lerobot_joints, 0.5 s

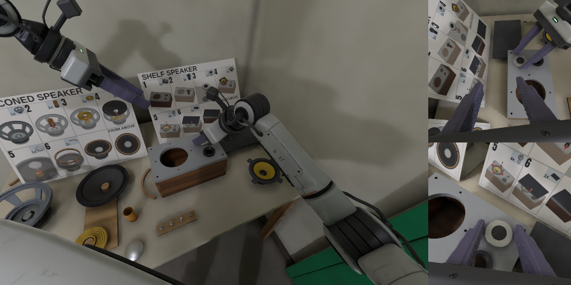R joints 53 -7 -50 77 -137 74 -8, 533 195 131, 28 59 -76, 91 -41 3, 54. L joints 93 89 -74 112 -72 70 -16, 471 346 292, 49 -41 -77, -64 -77 0, 60. Torso joints 366. Base. Head 18 46. Camera 147 25 536, 66 22 -72, 31 -95 0
{"right_j1.pos": 52.8, "right_j2.pos": -7.1, "right_j3.pos": -50.1, "right_j4.pos": 77.0, "right_j5.pos": -137.4, "right_j6.pos": 74.1, "right_j7.pos": -8.3, "right_grip.pos": 42, "left_j1.pos": 93.0, "left_j2.pos": 88.6, "left_j3.pos": -73.7, "left_j4.pos": 111.5, "left_j5.pos": -71.8, "left_j6.pos": 69.6, "left_j7.pos": -16.0, "left_grip.pos": 47, "t1.pos": 365.9, "forward.pos": 0.0, "left.pos": 0.0, "turn_left.pos": 0.0, "pan.pos": 18.2, "tilt.pos": 45.9}

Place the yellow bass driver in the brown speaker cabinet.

{"right_j1.pos": 53.8, "right_j2.pos": -6.4, "right_j3.pos": -49.3, "right_j4.pos": 79.3, "right_j5.pos": -136.4, "right_j6.pos": 76.4, "right_j7.pos": -7.3, "right_grip.pos": 48, "left_j1.pos": 92.9, "left_j2.pos": 88.6, "left_j3.pos": -73.7, "left_j4.pos": 111.6, "left_j5.pos": -71.8, "left_j6.pos": 69.6, "left_j7.pos": -16.0, "left_grip.pos": 47, "t1.pos": 366.0, "forward.pos": 0.0, "left.pos": 0.0, "turn_left.pos": 0.0, "pan.pos": 18.1, "tilt.pos": 45.9}
